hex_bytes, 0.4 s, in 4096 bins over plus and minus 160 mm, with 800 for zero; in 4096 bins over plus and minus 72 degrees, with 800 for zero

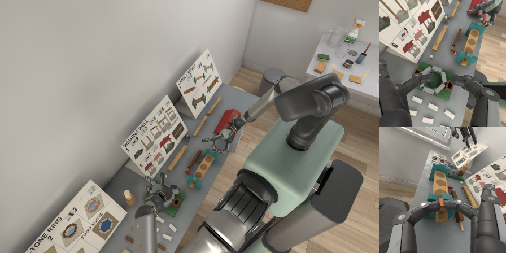R 166 1198 705, -63 26 -73, -75 -42 50, 2, tips 0 -12 128, 23 86 142, 0 8 130, -23 89 140. L -92 1085 444, 14 74 66, 98 -1 -20, 30, tips 0 24 129, 23 -102 129, 0 -23 131, -23 -102 130. Base. Camera 1295, 1 81 59, 100 -1 0

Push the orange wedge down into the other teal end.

7C584882687F7BA979FFF800800800800800800800800800800800800800800800800800800C2B800800800800800800800800800800800800800800800
